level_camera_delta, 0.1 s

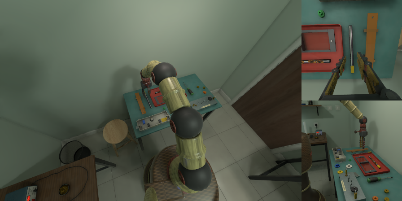R -38 908 677, 1 100 0, -93 1 -37, 40. Base. Camera 1745, 0 83 55, 100 0 0

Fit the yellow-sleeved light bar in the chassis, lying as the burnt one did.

R499505500500500500500 B500500500
